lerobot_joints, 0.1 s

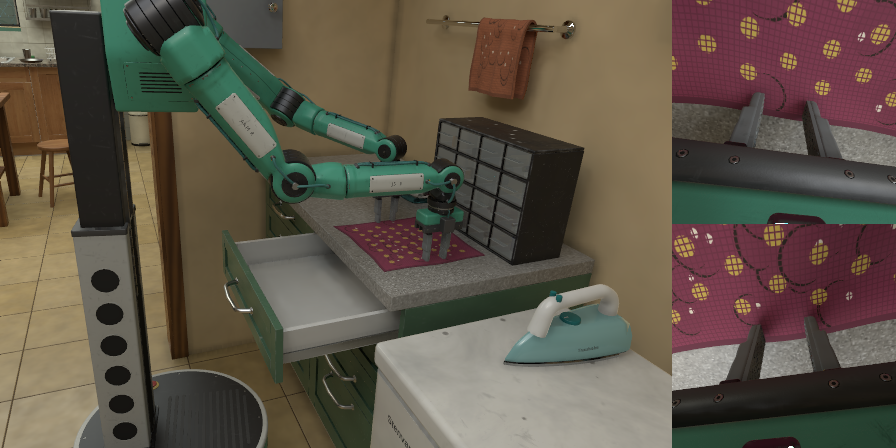R joints 35 -4 2 58 -5 -92 80, 689 -225 930, 0 -1 -100, 99 17 0, 40. L joints 49 9 -68 60 48 -81 -33, 642 36 931, 0 0 -100, -99 -17 0, 39. Torso joints 904. Base. Camera 151 -1316 1485, 23 90 -38, 97 -23 5
{"right_j1.pos": 34.8, "right_j2.pos": -3.7, "right_j3.pos": 2.5, "right_j4.pos": 57.6, "right_j5.pos": -4.8, "right_j6.pos": -92.2, "right_j7.pos": 80.2, "right_grip.pos": 36, "left_j1.pos": 49.3, "left_j2.pos": 8.6, "left_j3.pos": -67.9, "left_j4.pos": 60.3, "left_j5.pos": 47.9, "left_j6.pos": -81.3, "left_j7.pos": -33.2, "left_grip.pos": 35, "t1.pos": 903.9, "forward.pos": 0.0, "left.pos": 0.0, "turn_left.pos": 0.0}

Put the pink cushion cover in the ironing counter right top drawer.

{"right_j1.pos": 34.7, "right_j2.pos": -3.8, "right_j3.pos": 2.5, "right_j4.pos": 57.5, "right_j5.pos": -4.8, "right_j6.pos": -91.9, "right_j7.pos": 80.2, "right_grip.pos": 36, "left_j1.pos": 49.2, "left_j2.pos": 8.4, "left_j3.pos": -67.9, "left_j4.pos": 60.0, "left_j5.pos": 47.8, "left_j6.pos": -81.0, "left_j7.pos": -33.3, "left_grip.pos": 35, "t1.pos": 903.9, "forward.pos": -0.2, "left.pos": 0.0, "turn_left.pos": 0.0}
